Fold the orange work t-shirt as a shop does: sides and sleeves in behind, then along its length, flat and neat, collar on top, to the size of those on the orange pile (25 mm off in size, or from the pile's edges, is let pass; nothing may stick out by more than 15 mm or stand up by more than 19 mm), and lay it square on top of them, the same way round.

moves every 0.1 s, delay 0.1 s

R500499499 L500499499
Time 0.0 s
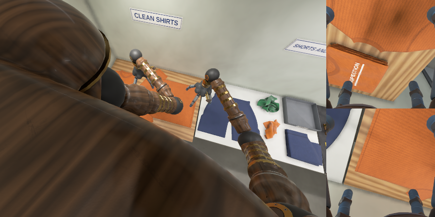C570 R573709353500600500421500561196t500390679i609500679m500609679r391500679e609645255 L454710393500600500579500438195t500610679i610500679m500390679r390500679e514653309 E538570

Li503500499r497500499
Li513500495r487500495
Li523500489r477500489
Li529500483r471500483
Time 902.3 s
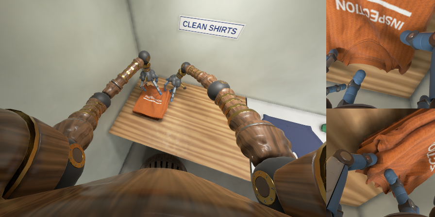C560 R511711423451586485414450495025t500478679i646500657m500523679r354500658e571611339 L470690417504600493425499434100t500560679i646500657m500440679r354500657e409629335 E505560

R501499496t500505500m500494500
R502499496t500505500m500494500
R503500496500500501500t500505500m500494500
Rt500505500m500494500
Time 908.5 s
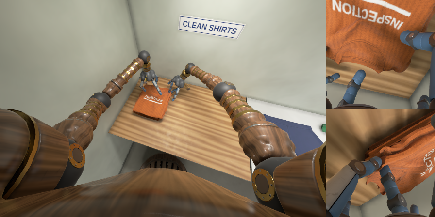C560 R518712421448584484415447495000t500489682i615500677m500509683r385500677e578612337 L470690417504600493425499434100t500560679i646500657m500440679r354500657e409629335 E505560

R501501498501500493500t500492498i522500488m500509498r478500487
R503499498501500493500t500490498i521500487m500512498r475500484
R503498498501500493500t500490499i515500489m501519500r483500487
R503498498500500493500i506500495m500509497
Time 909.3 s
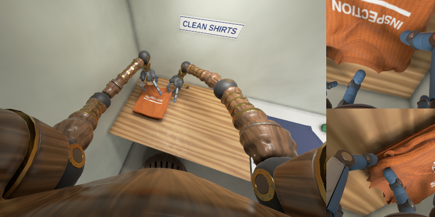C560 R520713421466593486407465494024t500479679i644500660m500522679r355500658e579608339 L470690417504600493425499434100t500560679i646500657m500440679r354500657e409629335 E505560

Ri502500498
hold
Ri503500497
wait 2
R500496498
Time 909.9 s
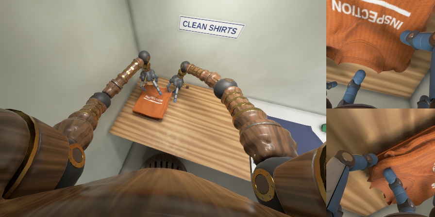C560 R520713421467593486406466494023t500479679i644500660m500521679r354500657e578608339 L470690417504600493425499434100t500560679i646500657m500440679r354500657e409629335 E505560

R501493499
R502491499
R502489499
R503487499
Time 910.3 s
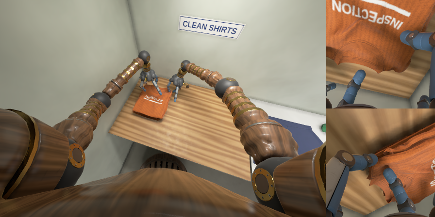C560 R521710421467593486406466494023t500479679i644500660m500521679r354500657e579607339 L470690417505600493425499434100t500560679i646500657m500440679r354500657e409629335 E505560

R503486499
R504485499e499491504
R504484499
R505485499
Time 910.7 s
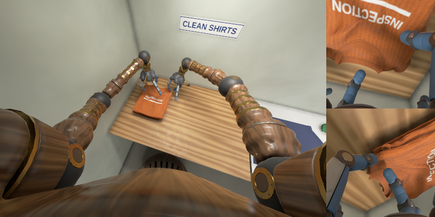C560 R522704422467593486406466494023t500479679i644500660m500521679r354500657e583604340 L470690417504600493425499434100t500560679i646500657m500440679r354500657e409629335 E505560

R504488498
R504489498
R503491498
hold
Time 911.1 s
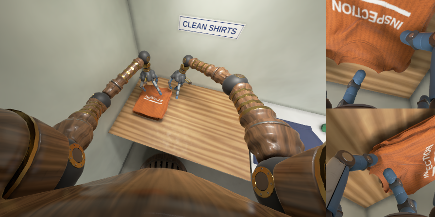C560 R524700422467593486406466494023t500479679i644500660m500521679r354500657e587602340 L470690417504600493425499434100t500560679i646500657m500440679r354500657e409629335 E505560

R501498498
hold
hold
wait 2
R499498495 L498500500501501500500
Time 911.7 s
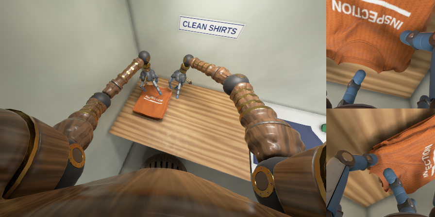C560 R524699422467593486406466494023t500479679i644500660m500521679r354500657e588601340 L470690417504600493425499434100t500560679i646500657m500440679r354500657e409629335 E505560

R498497492500499500500 L496500501501502500500
R498496489 L495501502501504501500
R498495487500499500500 L494502504501505501500
R499495485500498500500 L493502505502505501500
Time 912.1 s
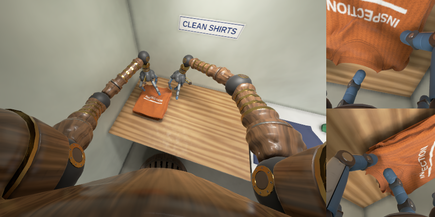C560 R523698419467593485406466493023t500479679i644500660m500521679r354500657e591601339 L468691418503600494422499437100t500560679i646500657m500440679r354500657e408629335 E505560

R497494484500498500500 L492502505502505501500
R497494484500498500500e507497499 L492502505502505501500
R497495485500498500500 L492502504502504500500
R499496488 L494502503501504500500
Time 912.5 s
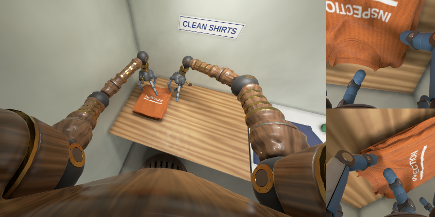C560 R522696412468593485406466490023t500479679i644500660m500521679r354500657e597600337 L464692421502600496418499443100t500560679i646500657m500440679r354500657e407628335 E505560

R499496491499499500500 L496501502501503501500
hold
hold
hold
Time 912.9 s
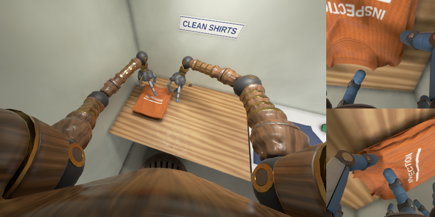C560 R521695410468593484406466489023t500479679i644500660m500521679r354500657e599600336 L463692423501600497416499446100t500560679i646500657m500440679r354500657e406627335 E505560

R500499498
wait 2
R500499499 L499499499
R500499500 L498499499
hold
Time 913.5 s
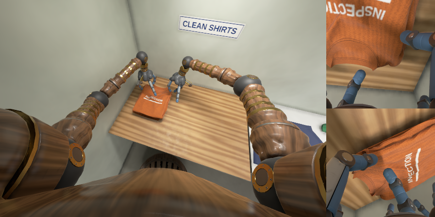C560 R521695410468593484407466489023t500479679i644500660m500521679r354500657e599600336 L463692422501600497416499446100t500560679i646500657m500440679r354500657e406627335 E505560

hold
hold
hold
Le512507499
Le518513496
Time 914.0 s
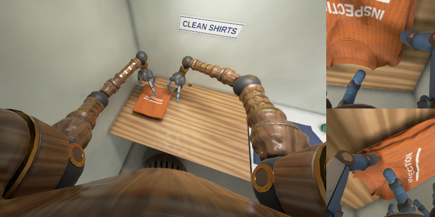C560 R521695410468593484407466489023t500479679i644500660m500521679r354500657e599600336 L462692423501600497416500446100t500560679i646500657m500440679r354500657e406627335 E505560

Le519513496
Le518511497
Le518510497
Le518508498
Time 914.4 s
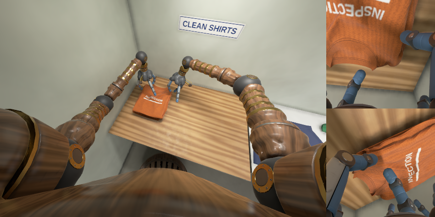C560 R521695410468593484407466489023t500479679i644500660m500521679r354500657e599600336 L462692422502600497416500446100t500560679i646500657m500440679r354500657e413634332 E505560

L500500498
hold
hold
L500499499500500500500t500495500i502500497m500505500r496500496
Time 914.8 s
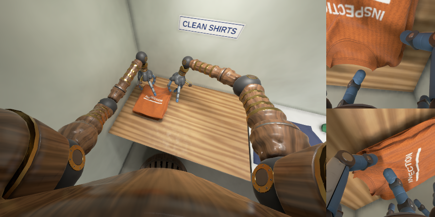C560 R521695410468593484407466489023t500479679i644500660m500521679r354500657e599600336 L462693422501600497416500446100t500560679i646500657m500440679r354500657e416637330 E505560

Lt500493504i498500502m500506502r497500497
Lt500492504i488500510m500506502r512500510
Lt500492503i488500510m500506502r512500510
Lt500490502i487500509m500506502r512500510
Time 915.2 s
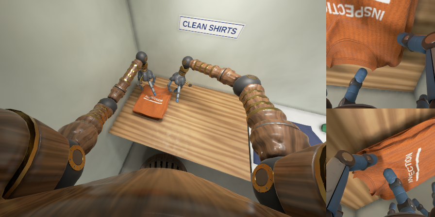C560 R521695410468593484407466489023t500479679i644500660m500521679r354500657e599600336 L462693422501600497416500446086t500552683i640500663m500446681r360500663e416637331 E505560

Lt500488500i487500509m500506501r513500509
Lt500485499i487500508m500506502r513500508
Lt500484497i486500508m500506501r514500508
Lt500484496i486500507m500506501r514500507
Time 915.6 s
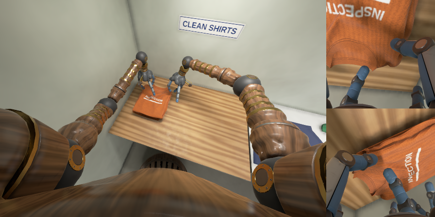C560 R521695410468593484407466489023t500479679i644500660m500521679r354500657e599600336 L462693422501600497416500446063t500535683i624500673m500453683r377500675e416637331 E505560

Lt500487496i486500506m500507500r514500507
Li486500506m500508500r515500506
Lt500497499i485500505m500508499r515500505
L500499499i485500505m500509499r515500505
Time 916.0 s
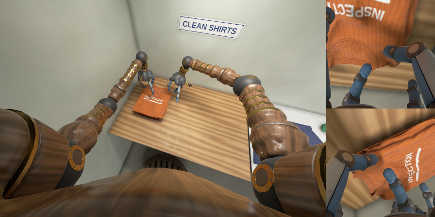C560 R521695410468593484407466489023t500479679i644500660m500521679r354500657e599600336 L462693422501600497416500446039t500520679i607499681m500461683r395500683e416637331 E505560

L499500502500501500500i485501504m500509498r515500504
L498502505i485501503m500510498r515500503
L497504507501502500500i485500503m500510497r515500503
L497505508i485500502m500509497r515500502
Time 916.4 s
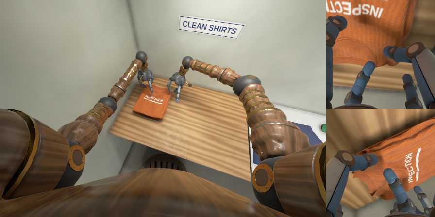C560 R521695410468593484407466489023t500479679i644500660m500521679r354500657e599600336 L462694424501600497415500447028t500520679i588500686m500473681r414500688e417636332 E505560

L496505510501503501500i485500501m500506498r515500502
L496505512501503501500i485500501r515500501
L496506512502503500500i485500500r515500500
L495507512502503500500i485500499r515500500
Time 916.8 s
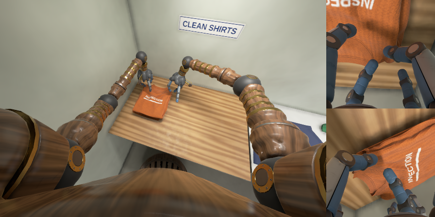C560 R521695410468593484407466489023t500479679i644500660m500521679r354500657e599600336 L460697430501600498413499451021t500520679i569500688m500480679r432500690e418633334 E505560

L495506511501503500500i485500499r515500499
L496504509501502501500i485500498r515500498
L498504507501502501500i485500498r515500498
L498502505t500498499i485500497r515500497
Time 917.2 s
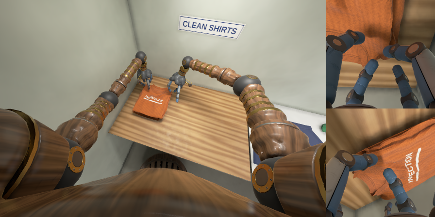C560 R521695410468593484406466489023t500479679i644500660m500521679r354500657e599600336 L458700435500600499411499454020t500520679i550500686m500480679r451500689e419630337 E505560

L499500503i486500497r515500497
L500499500501500500500t500500501i487500497r515500496
L500499498t500501501i488500497r514500496
Li489500497r510500496
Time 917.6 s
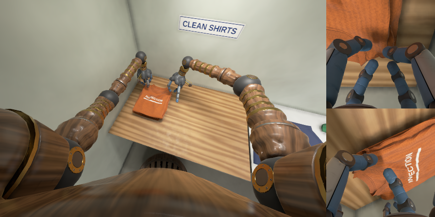C560 R521695410468593484407466489023t500479679i644500660m500521679r354500657e599600336 L458700436500600500411500455019t500519679i533500683m500480679r469500685e420629338 E505560

Li489500497r507500497
Li492500497r504500497
Li495500498r504500497
hold
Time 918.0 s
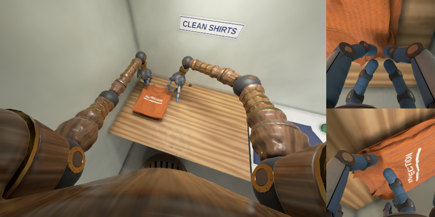C560 R521695410468593484407466489023t500479679i644500660m500521679r354500657e599600336 L458700436500600500411500455020t500519679i521500679m500480679r479500680e420629338 E505560

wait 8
L500500498
hold
L500501499
L500501499
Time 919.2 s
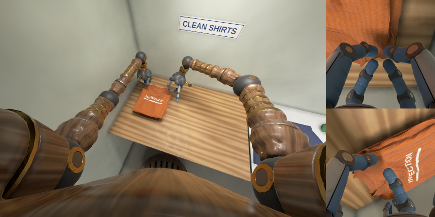C560 R521695410468593484407466489023t500479679i644500660m500521679r354500657e599600336 L458701436500600500411500455020t500519679i520500679m500480679r480500679e420629338 E505560

L501501499
L501502498
L501508498
L501515498
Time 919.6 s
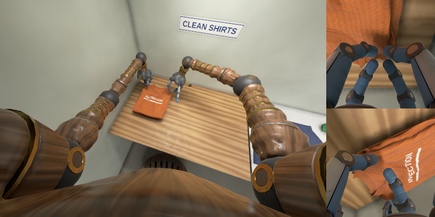C560 R521695410468593484407466489023t500479679i644500660m500521679r354500657e599600336 L458702436500600500411500455020t500519679i520500679m500480679r480500679e420629338 E505560

L502516498
L501515498
L501513498
L500511498
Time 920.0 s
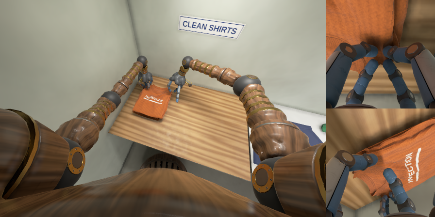C560 R521695410468593484407466489023t500479679i644500660m500521679r354500657e599600336 L458710436500600499411500455020t500519679i520500679m500480679r480500679e423630338 E505560

L500508499
L500505498
L500503498
R500500499 L500501498
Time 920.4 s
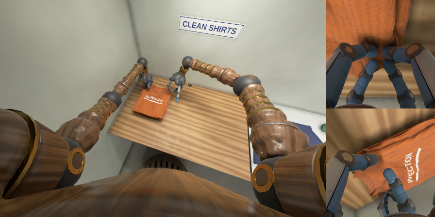C560 R521695410468593484407466489023t500479679i644500660m500521679r354500657e599600337 L458713436500600500411500455019t500519678i520500679m500480679r480500679e424631338 E505560

L501492499
L500483499
L500476498
L499476497
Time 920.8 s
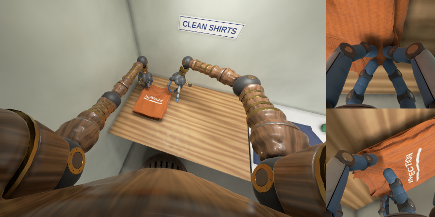C560 R521695410468593484407466489023t500479679i644500660m500521679r354500657e599600336 L458708436500600500411500455020t500519679i520500679m500480679r480500679e423630337 E505560

L497482492
L495488486
L494494483
L494496484
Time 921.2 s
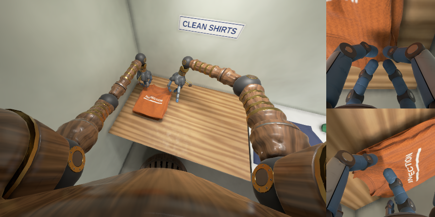C560 R521695410468593484407466489023t500479679i644500660m500521679r354500657e599600336 L457701432500600500411500455020t500519679i520500679m500480679r480500679e419632335 E505560

L494500484
L495503485
L497510490
L501515496
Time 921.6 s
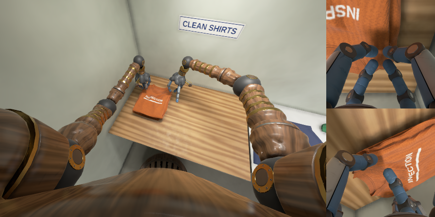C560 R521695410468593484407466489023t500479679i644500660m500521679r354500657e599600336 L455702426500600500411500455020t500519679i520500679m500480679r480500679e415638329 E505560

L502517498e503498503
L502515498
L500512499
L501510499
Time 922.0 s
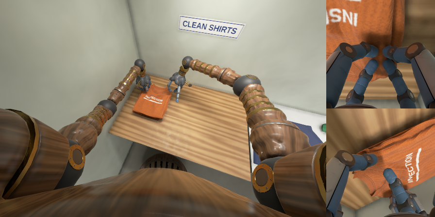C560 R521695410468593484407466489023t500479679i644500660m500521679r354500657e599600336 L455709426500600499411500455020t500519679i520500679m500480679r480500679e415639328 E505560

L501508498
L500506498
hold
hold
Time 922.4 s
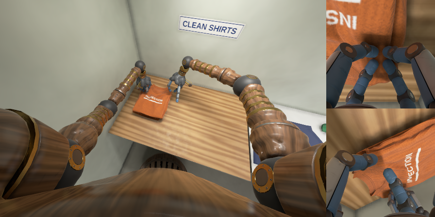C560 R521695410468593484407466489023t500479679i644500660m500521679r354500657e599600337 L455712426500600500411500455019t500519679i519500678m500480678r481500678e416639329 E505560

hold
L500495498
L500486498
L500481499
L500479498
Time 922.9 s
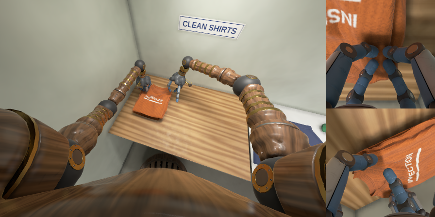C560 R521695410468593484407466489023t500479679i644500660m500521679r354500657e599600337 L455709426500600500411500455019t500519679i520500678m500480679r481500679e416639328 E505560

L498483491
L496488486
L494493483
L494496483
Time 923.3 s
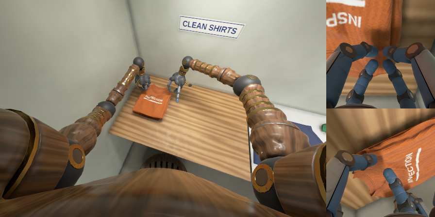C560 R521695410468593484407466489023t500479679i644500660m500521679r354500657e599600336 L454702423500600500411500455019t500519679i520500678m500480679r481500679e413640326 E505560

L494500484
L495504485
L497509490
L500514495
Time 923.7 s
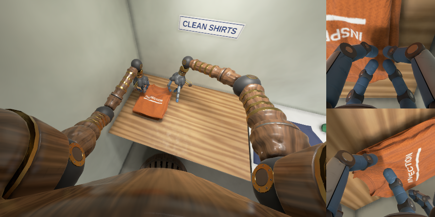C560 R521695410468593484407466489023t500479679i644500660m500521679r354500657e599600337 L451702417500600500411500455019t500519679i520500678m500480679r481500679e411645320 E505560

L501515498
L502514499
L502512499
L501510498
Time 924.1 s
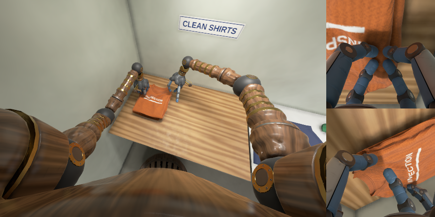C560 R521695410468593484407466489023t500479679i644500660m500521679r354500657e599600337 L452709416500600500411500455019t500519679i520500678m500480678r481500679e412646319 E505560

L500507498
L500506499
hold
hold
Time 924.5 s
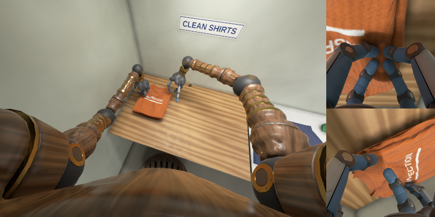C560 R521695410468593484407466489023t500479679i644500660m500521679r354500657e599600337 L452712416500600500411500455018t500519679i519501678m500481678r481500678e412647319 E505560

hold
L500495498
L500487498e496494505
L500482499
